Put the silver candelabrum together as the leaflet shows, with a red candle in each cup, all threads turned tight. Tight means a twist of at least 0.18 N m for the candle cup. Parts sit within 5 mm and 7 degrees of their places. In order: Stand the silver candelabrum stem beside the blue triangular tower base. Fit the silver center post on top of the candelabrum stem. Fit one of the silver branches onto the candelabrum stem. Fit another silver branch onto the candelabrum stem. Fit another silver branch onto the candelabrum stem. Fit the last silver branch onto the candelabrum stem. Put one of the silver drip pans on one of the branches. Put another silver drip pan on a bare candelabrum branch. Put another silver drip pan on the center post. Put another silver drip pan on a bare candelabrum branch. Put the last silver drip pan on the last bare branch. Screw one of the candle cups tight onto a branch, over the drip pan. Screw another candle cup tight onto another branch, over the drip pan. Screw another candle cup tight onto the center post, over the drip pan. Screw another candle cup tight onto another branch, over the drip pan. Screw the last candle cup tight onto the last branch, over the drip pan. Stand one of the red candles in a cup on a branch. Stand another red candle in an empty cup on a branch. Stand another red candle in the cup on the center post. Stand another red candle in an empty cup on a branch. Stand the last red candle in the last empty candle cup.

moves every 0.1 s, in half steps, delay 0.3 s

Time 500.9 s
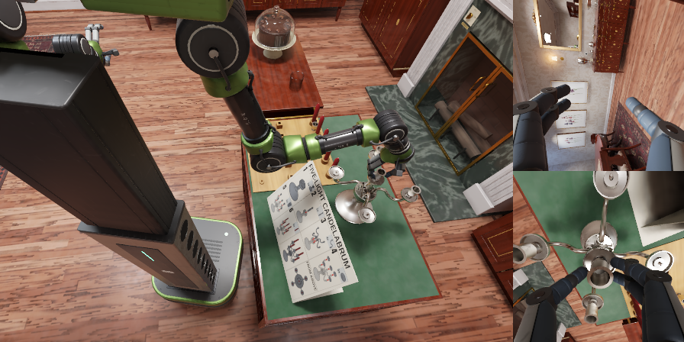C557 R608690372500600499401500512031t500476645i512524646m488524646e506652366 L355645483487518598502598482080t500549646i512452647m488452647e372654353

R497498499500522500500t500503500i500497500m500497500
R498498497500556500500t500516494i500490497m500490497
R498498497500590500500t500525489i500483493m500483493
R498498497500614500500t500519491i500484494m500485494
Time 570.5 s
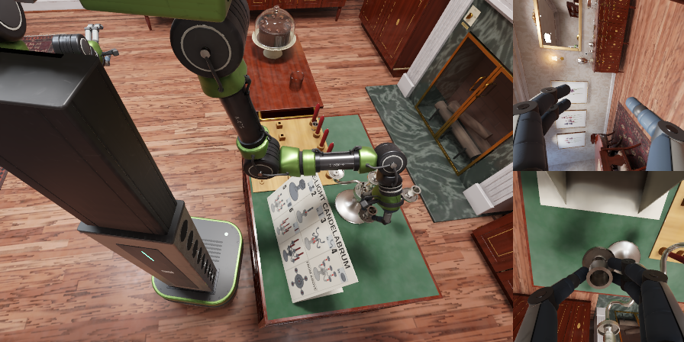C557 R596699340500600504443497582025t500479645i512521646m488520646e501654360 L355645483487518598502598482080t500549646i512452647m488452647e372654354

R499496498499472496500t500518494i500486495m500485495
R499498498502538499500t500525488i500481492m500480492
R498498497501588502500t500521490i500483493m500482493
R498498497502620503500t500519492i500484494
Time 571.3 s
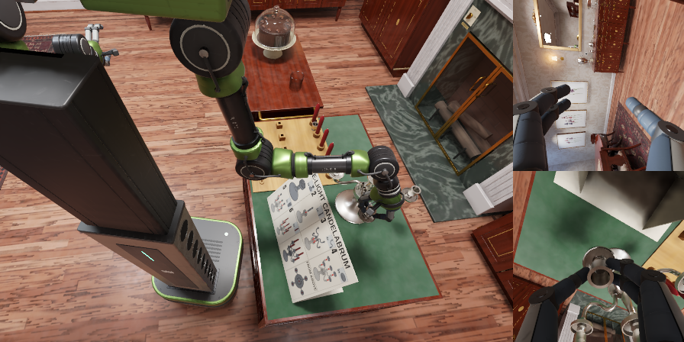C557 R596699341501600505446497584020t500482643i512519646m488518646e500654360 L355645483487518598502598482080t500549646i512452647m488452647e372654353

R498498497499632506500m500486495
R496496498499594506500t500514495i500487496
R496496498498552504500m500487495
R496498498499522503500i500488496m500487496
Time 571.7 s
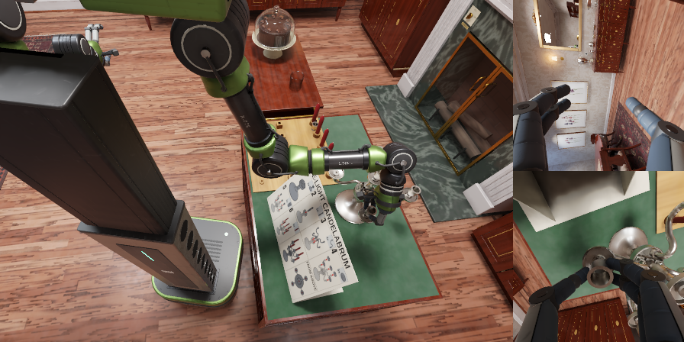C557 R596699340503600504521495598020t500481644i512518646m488518646e512650360 L355645483487518598502598482080t500549646i512452647m488452647e372654353

Rt500513495m500488496
Ri500489496
Rt500512496
R499498498500494500500t500506498i500494498m500494498
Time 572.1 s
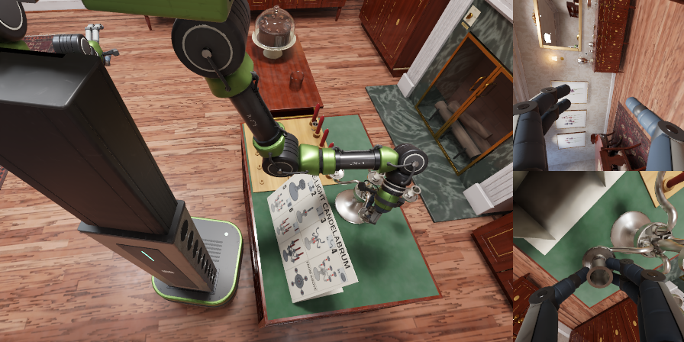C557 R596699340502600503542496590020t500481644i512518646m488518646e516648360 L355645483487518598502598482080t500549646i512452647m488452647e372654353

R499498498500486500500t500501500i500499500m500499500
R497498499499460498500t500499500i500501500m500502500
R497498499498422497500i500501500m500501500
R497498499498390497500
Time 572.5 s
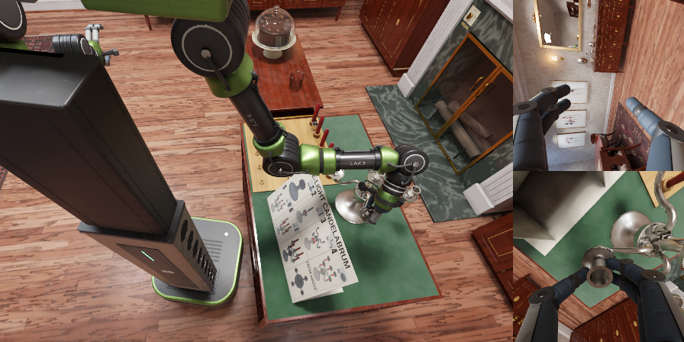C557 R596699340502600503540496592022t500480644i512519646m488518646e516648360 L355645483487518598502598482080t500549646i512452647m488452647e372654354

R498498501497372495500
R500496500497364495500
R500498500497362495500
R500496500497362492500
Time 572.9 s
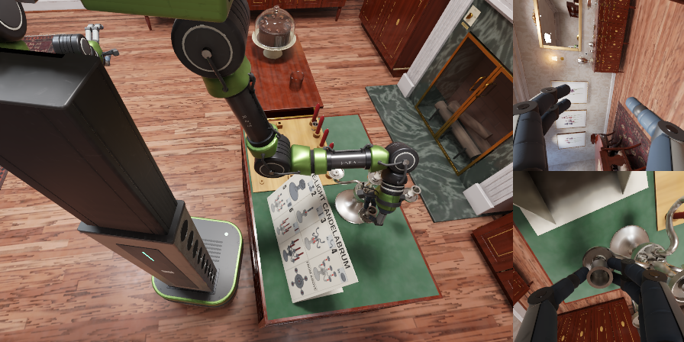C557 R596699340501600504489496599025t500479644i512521646m488520646e508652361 L355645483487518598502598482080t500549646i512452647m488452647e372654353

R498498501497364492500t500501499
R500496500497392492500t500502500i500498500m500497500
R502496499498442494500t500512496i500490497m500489497
R501498497501506497500t500522491i500482493m500482493
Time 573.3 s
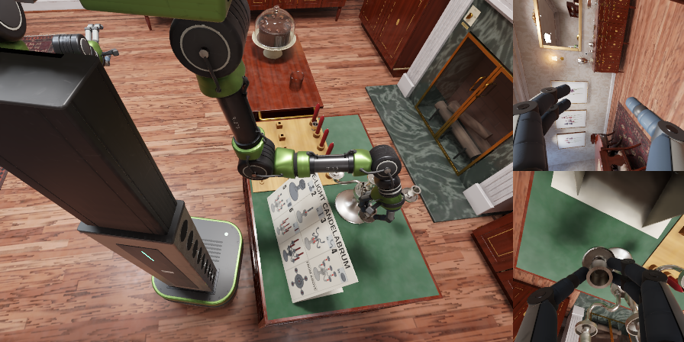C557 R596699341500600504421498562025t500479644i512520646m488520646e497654360 L355645483487518598502598482080t500549646i512452647m488452647e372654353

R498498497503566501500t500517493i500485495m500486495
R498498497502608503500t500512495i500489496m500490496
R498498497502628503500t500511497i500490497m500491497
R499498496499636503500t500511496
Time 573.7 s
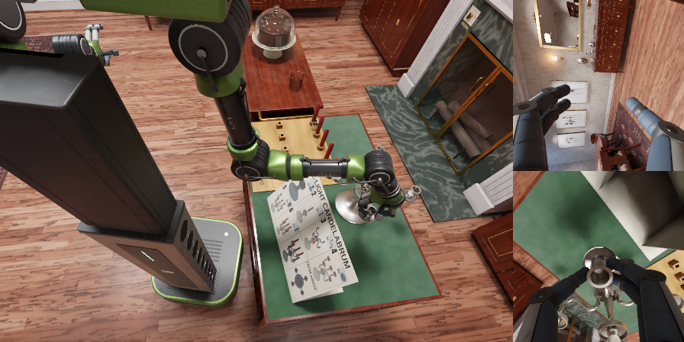C557 R596699341501600504415499552020t500481644i512519646m488517646e496655360 L355645483487518598502598482080t500549646i512452647m488452647e372654353

R499498496499638503500t500513495i500489496m500490496
R498496497501638504500t500514495i500488496m500489496
R498498497502638506500i500487496m500488496
R498496497501610504500t500507497i500494498m500494498
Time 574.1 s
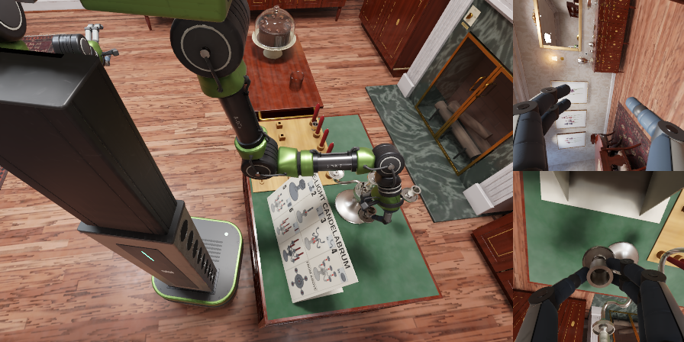C557 R596699340502600504472497596020t500481644i512519646m488517646e505652361 L355645483487518598502598482080t500549646i512452647m488452647e372654353

R498496497499560503500t500499500i500500501m500500501
R496498498498494501500t500499500i500501500m500501500
R497498499500434500500
R497498499499394498500
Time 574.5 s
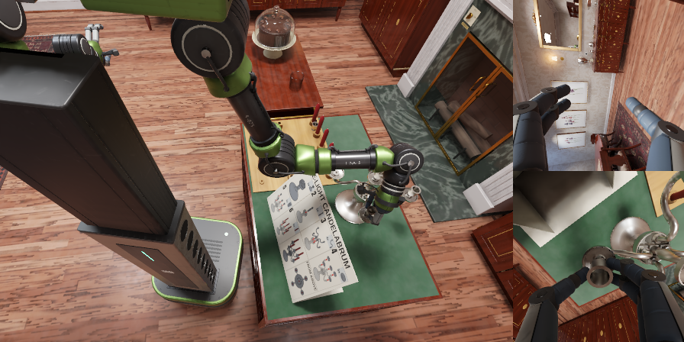C557 R596699340503600503535496594022t500480644i512520646m488518646e515649360 L355645483487518598502598482080t500549646i512452647m488452647e372654353

R498498501498372497500
R498498501497366495500
R498498501496362493500
R498498501496362493500
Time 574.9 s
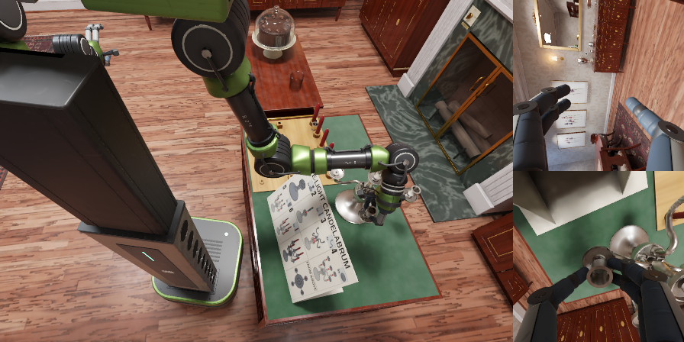C557 R596699340501600504489496599024t500479644i512521646m488519646e508652361 L355645483487518597502598482080t500549646i512452647m488452647e372654354

R500498500497362492500
R500496500497392492500i500498500m500498500
R501496497500442493500t500512496i500490497m500490497
R498498497501506497500t500521491i500482494m500482493
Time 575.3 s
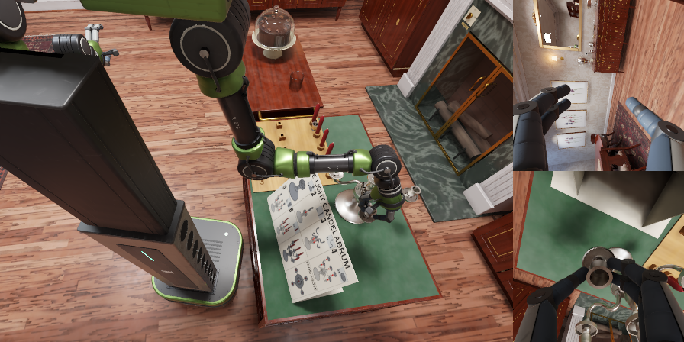C557 R596699341500600503422498562024t500479644i512521646m488519646e497654360 L355645483487518598502598482080t500549646i512452647m488452647e372654353

R498498497503566501500t500523490i500481493m500481492
R498498497502606503500t500521492i500483494
R499498496501628502500t500519493i500485495m500483494
R499498496499636503500t500517493m500484494
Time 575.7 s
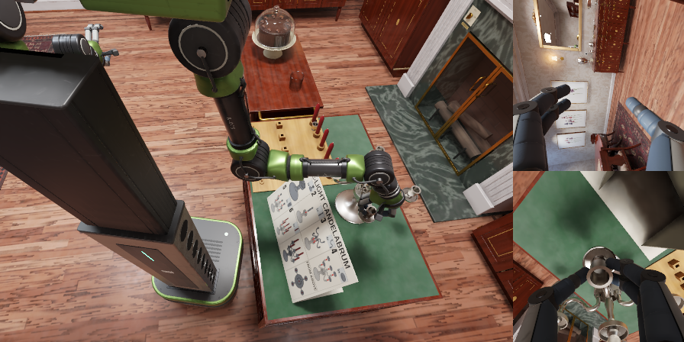C557 R596699341501600504415499553019t500481643i512518646m488517646e496655360 L355645483487518598502598482080t500549646i512452647m488452647e372654353

R499498496499638503500t500516494i500486495m500485495
R498496497501638504500t500514495i500487496m500486495
R498498497502638506500t500513495i500488496m500487495
R498498497501610504500t500507498i500494498m500493498
